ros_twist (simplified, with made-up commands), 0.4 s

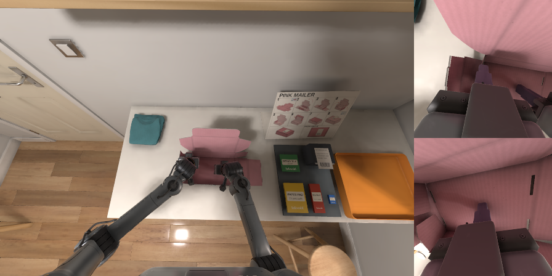R 380 -62 17, 17 25 -95, -1 -97 -26, 0. L 433 85 93, 46 -2 -89, -4 -100 0, 0. Base. Head 0 69. Camera 217 0 932, 36 0 -93, 0 -100 0

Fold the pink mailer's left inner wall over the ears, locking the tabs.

right_twist: {linear: {x: 0.000, y: 0.000, z: 0.000}, angular: {x: 0.00, y: 0.00, z: 0.00}}
right_gripper: {position: 0.000}
left_twist: {linear: {x: -0.031, y: -0.009, z: -0.014}, angular: {x: 0.00, y: 0.00, z: 0.00}}
left_gripper: {position: 0.000}
cmd_vel: {linear: {x: 0.000, y: 0.000}, angular: {z: 0.000}}
head: {pan: 0.00, tilt: 0.00}
